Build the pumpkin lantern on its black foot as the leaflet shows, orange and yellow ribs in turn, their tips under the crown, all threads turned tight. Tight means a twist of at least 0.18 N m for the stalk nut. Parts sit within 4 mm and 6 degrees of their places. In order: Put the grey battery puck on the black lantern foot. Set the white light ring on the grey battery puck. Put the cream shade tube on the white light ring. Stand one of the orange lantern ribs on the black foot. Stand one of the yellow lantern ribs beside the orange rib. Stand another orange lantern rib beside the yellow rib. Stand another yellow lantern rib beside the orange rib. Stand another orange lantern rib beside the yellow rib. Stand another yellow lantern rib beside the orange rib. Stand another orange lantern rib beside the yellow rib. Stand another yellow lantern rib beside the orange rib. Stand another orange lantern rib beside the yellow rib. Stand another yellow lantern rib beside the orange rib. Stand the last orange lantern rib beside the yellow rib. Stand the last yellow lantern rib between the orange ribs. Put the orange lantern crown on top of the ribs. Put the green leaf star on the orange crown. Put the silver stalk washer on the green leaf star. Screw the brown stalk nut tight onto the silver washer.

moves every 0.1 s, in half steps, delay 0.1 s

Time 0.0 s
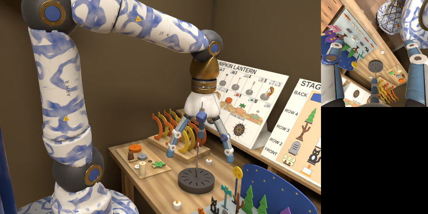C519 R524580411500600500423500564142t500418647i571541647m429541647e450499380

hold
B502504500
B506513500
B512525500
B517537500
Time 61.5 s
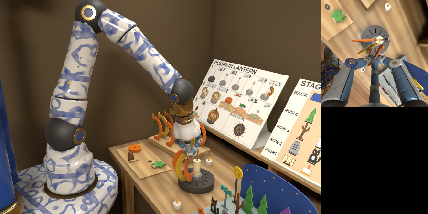C519 R524613465519594529583501444000t500491646i505504646m495504645e450503458

R501510498
R500510497501500498500
R498510499503502500500
R500510500
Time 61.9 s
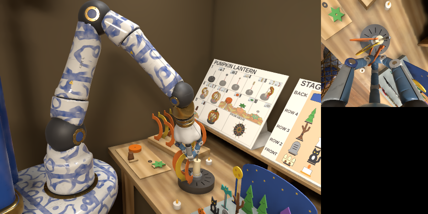C519 R525616464519594529583501444000t500491646i505504645m495504645e452504459

R500508500
R498506499
hold
hold
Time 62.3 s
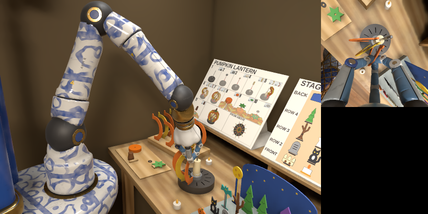C519 R525617464519594530582502443000t500491646i505504645m495504645e454505460

R500500500
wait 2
Rt500513492i484490488m516490488
Rt500501500i499500500m501500500
Rt500499500i501500500m499500500
Rt500499500i501500500m499500500
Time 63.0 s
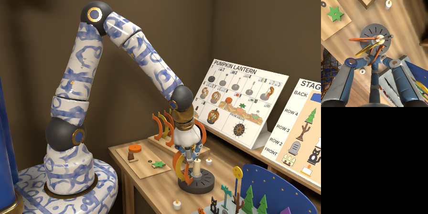C519 R525618464519594530582502443000t500490646i506505646m494505646e454505460

Rt500499499i501500499m499500499
Rt500498499i502501499m498501499
Rt500495500i506503500m495502500
Rt500494500m494502501
Rt500497501i505502501m495502501
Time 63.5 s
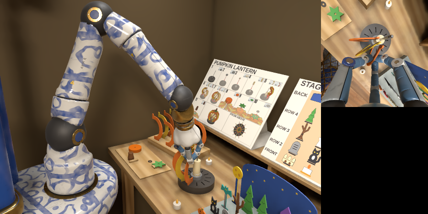C519 R525618464519594530582502443008t500486646i509506646m491506645e454505460

hold
R500492497t500501500
R496476492
R493468492i501500500m499500500
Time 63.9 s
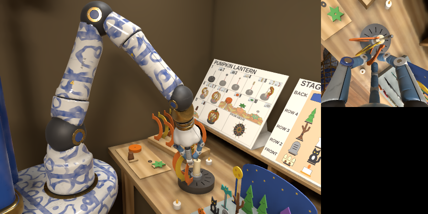C519 R525617464519594530582502443016t500483647i514508647m486508646e453505459

R493472500500498500500
R496476519500488500500
R497476548500476500500
R500476574500462500500e499506524
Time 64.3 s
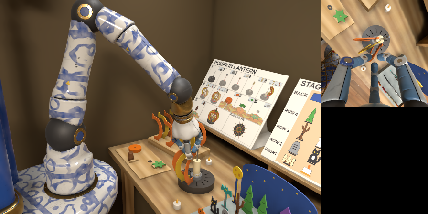C519 R523611465518593531584501446017t500483646i514508647m486508646e448502455

R505478598497446500500
R511484613497434500500
R519494616500426500500
R524502615503424500500
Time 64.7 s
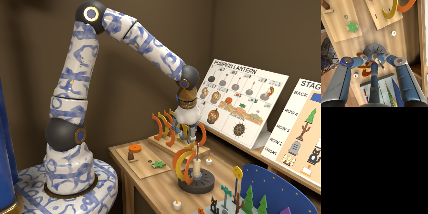C519 R524606485505594533598501482017t500483646i515508647m486508646e451505463

R529508616503422500500
R531512613503426500500
R529514606503434500500e559566558
R523512587503448500500e547560547
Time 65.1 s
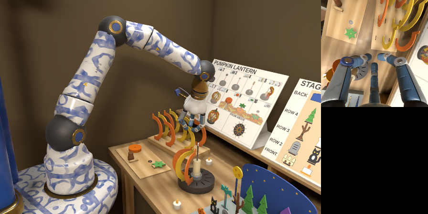C519 R529607510486594530592501539017t500483646i515508647m485508646e464517477

R515510563504466501500e534544528
R509512539506482499500e521528515
R500518520
R498516506
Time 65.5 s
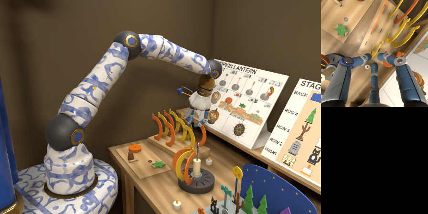C519 R532610525478594526577501564017t500483646i515508647m485508646e472527485

R499506502500500500500
hold
R500500500
hold
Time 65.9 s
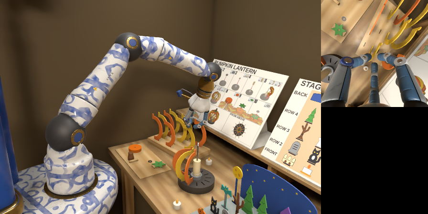C519 R531612526478594526577500564017t500483646i515508647m485508646e472528486

hold
hold
R499510502
R496522505t500502500i498499500m502499500
R495526506t500504500i496498500m504498500
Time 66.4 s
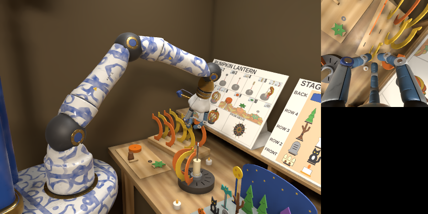C519 R531613526478594527577500564017t500483646i515508647m485508646e472528486

R494520505t500504500i496498500
R496512502t500504500i496498500m504498500
Rt500504500i496497500m504498500
R500500500t500504500i495497500m504498500
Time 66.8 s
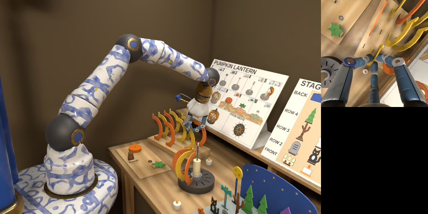C519 R530617527478594527577500564008t500488646i511506647m489506646e472529487

Rt500499500i499500500m504497500
Ri500500499m505497499
R500496500t500502499i497498499m502498499
R500480500t500514494i485491491m512492492
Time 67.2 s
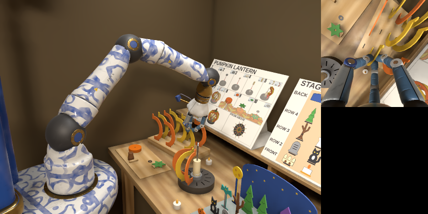C519 R530617527478594527577500564005t500488647i509506647m493505647e472529487

R500466500t500523487i474484480m523486481
R500464497t500528482i469481472m530482471
R500470493t500526482
R503478475498504499500i470481472
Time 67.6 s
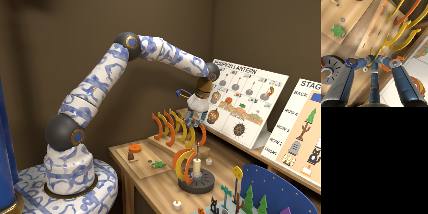C519 R530612527478594527577500564000t500491646i505504646m495504646e471527486

R510486453495510496500
R516488425494516495500t500525483m529482473
R521486404490520493500
R525484392486524492500e485476476
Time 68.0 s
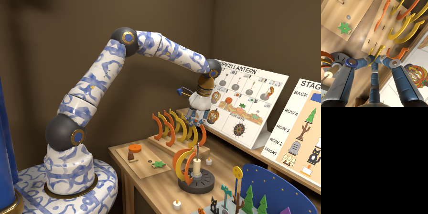C519 R532608517482595526581500558000t500492646i505504646m495504646e469523482

R526486390483528493500e487482483
R526488390483532493500e493484482
R524490386484536495500e497486480
R514496386490540497500e499486477
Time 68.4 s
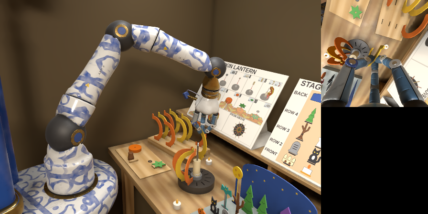C519 R539605493492598518592500540000t500492646i505504646m495504646e467518476

R501504391497544500500e497484473
R479514405510546503500e493476462
R459522425522542504500e488472452
R454522451526530502500e486476455
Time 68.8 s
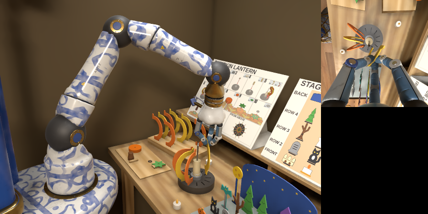C519 R539606470498598520600500508000t500492646i505504646m495504646e466514470

R465522474522518501500e492484467
R481522489512508501500
R494520498
R500514500
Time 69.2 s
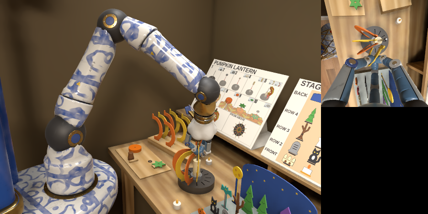C519 R531611462501594535600501492000t500492646i505504646m495504646e465510462

R500504500
hold
hold
hold
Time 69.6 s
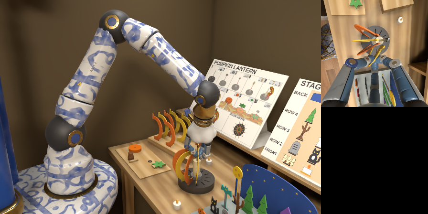C519 R531613463501594535600502492000t500492646i505504646m495504646e466510462

R502500501
R506504502
R506506502
R502508501
R500510500
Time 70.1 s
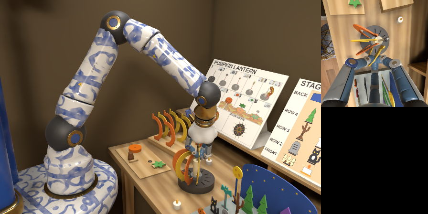C519 R532614463501594535600502492000t500492646i505504646m495504646e467511463

R500510497501500498500
R500510497
R500508497502498497500
R500508497504496498500
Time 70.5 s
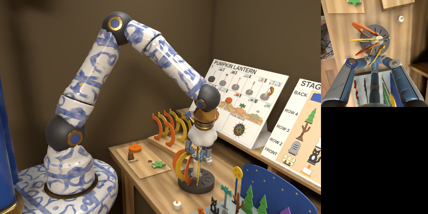C519 R532616463502594535600501492000t500492646i505504646m495504646e468512463

R500506497
R498504499
hold
hold
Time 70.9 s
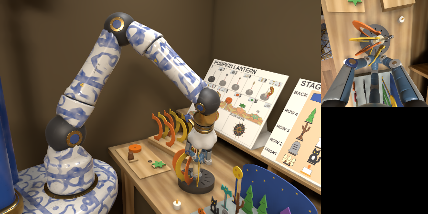C519 R532617462502593537600500494000t500492646i505504646m495504646e469512462

hold
Rt500513492i483490488m516490488
Rt500499500i499500500m501500500
Ri501500500m499500500
Rt500499500i501501500m499501500
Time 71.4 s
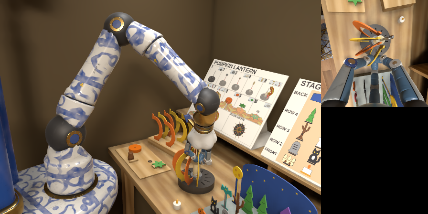C519 R532617462502593537600500494002t500489647i506505646m493505646e469512462

Rt500499499i501500499m499501499
Rt500498499i502501499m498501499
Rt500495500i506502500m495502500
Rt500495500m494502500
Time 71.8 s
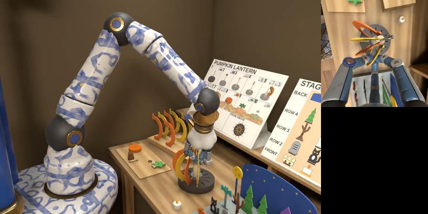C519 R532617462502593537600500494006t500487646i508506646m492506646e469512462

Rt500498501i505502501m495502501
hold
R501490496
R500474490i501500500
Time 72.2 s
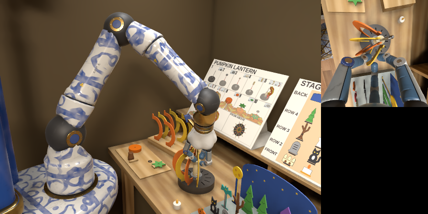C519 R532617462502593537600500494016t500484647i513508647m486508646e469512462

R497468490t500499500i501500500m499500500
R494472498i501500500
R485476516497494500500
R472474541493488500500
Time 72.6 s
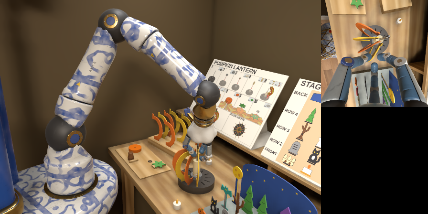C519 R531611461502593537600500495017t500483647i514508647m485508647e465510460

R463474570493476500500
R459480592494462501500e464492515
R464488605497454500500e477500528
R468494613500452500500
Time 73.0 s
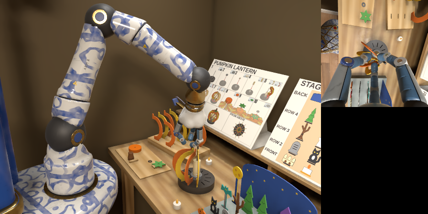C519 R523606478495595531599500517018t500483647i514508647m485508647e456506461

R475500618502454501500
R480504617503460502500
R482508619504466501500
R482510619504470501500
